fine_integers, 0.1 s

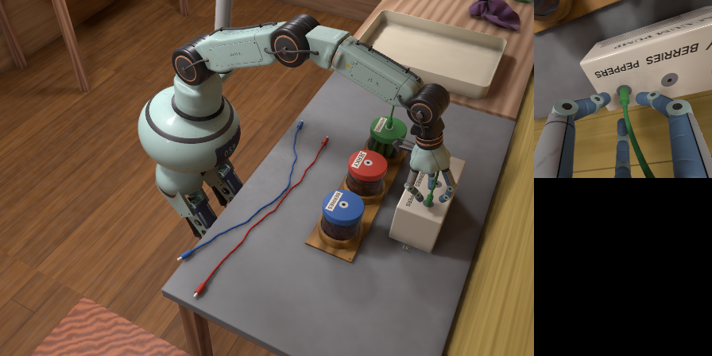R 713 -88 169, 26 -3 -97, 69 70 16, 43, tips 0 -29 147, 26 15 146, -26 15 146. Base. Camera 775 -1044 1106, -34 61 -71, 88 48 0
71315,-8781,16869,11174,26595,1027,4276,0,-2882,14652,2563,1486,14627,-2581,1469,14641,0,0,0

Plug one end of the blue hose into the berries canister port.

71307,-8741,17806,11146,26534,1031,4186,0,-2891,14649,2472,1490,14633,-2574,1469,14654,-5,-7,0
